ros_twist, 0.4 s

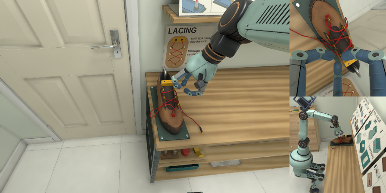R 438 35 981, 18 30 -94, 79 52 32, 17, tips 0 -16 133, 14 8 132, -14 8 132. Base. Head -5 46. Camera 91 204 1305, 70 -6 -72, -8 -100 0

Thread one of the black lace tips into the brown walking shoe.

twist: {linear: {x: 0.013, y: -0.054, z: -0.080}, angular: {x: 1.06, y: 0.01, z: 0.60}}
gripper: {position: 0.017}
thumb: {thumb_x: 0.000, thumb_y: 0.000, thumb_z: 0.000}
index: {index_x: 0.000, index_y: 0.000, index_z: 0.000}
middle: {middle_x: 0.000, middle_y: 0.000, middle_z: 0.000}
cmd_vel: {linear: {x: 0.000, y: 0.000}, angular: {z: 0.000}}
head: {pan: 0.00, tilt: 0.00}
